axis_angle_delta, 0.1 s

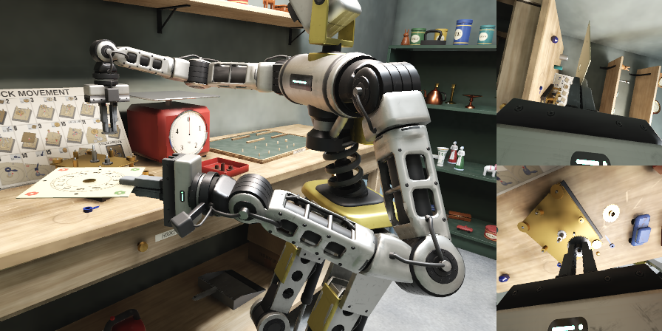R 548 -331 175, 0 0 -100, -90 -43 0, 12. L 486 171 167, 86 -50 0, 0 0 100, 1. Base. Camera 463 780 370, -28 -92 -27, -96 28 3

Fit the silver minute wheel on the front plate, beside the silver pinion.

right position: 0.3 1.1 -0.7; rotation: -0.68 -0.08 -0.73 0.1; gripper: 0.0
left position: 0.0 0.0 0.1; rotation: -0.48 -0.88 0.01 0.5; gripper: 0.0
base: 0.0 0.0 0.0
